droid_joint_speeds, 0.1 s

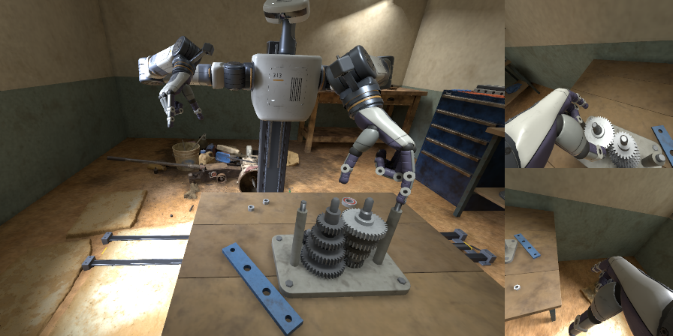R joints 78 90 -61 132 68 -77 85, 461 -358 224, 20 28 -94, 82 -57 0, 72, tips 15 -12 123, 15 106 124, 7 44 75, -10 40 66, -22 39 60. L joints 97 0 -95 41 61 -73 99, 794 29 195, 25 -24 -94, -69 -72 0, 54, tips 15 1 124, 14 -93 126, 7 -43 74, -10 -39 64, -22 -40 57. Torso joints 603. Base. Camera 1124 -206 386, -90 6 -43, 5 100 3

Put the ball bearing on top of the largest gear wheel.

[0.00, 0.01, 0.00, -0.02, 0.01, 0.01, -0.02, 0.25, 0.000, 0.000, 0.000, 0.000, 0.000, 0.000, 0.000, 0.000, 0.000, 0.000, 0.000, 0.000, 0.000, 0.000, 0.000, 0.11, 0.75, -0.11, 1.48, -0.06, -0.20, 0.57, 0.44, 0.000, 0.000, 0.000, 0.000, 0.000, 0.000, 0.000, 0.000, 0.000, 0.000, -0.012, 0.005, 0.000, 0.000, 0.000, -0.004, 0.000, 0.000, 0.00]
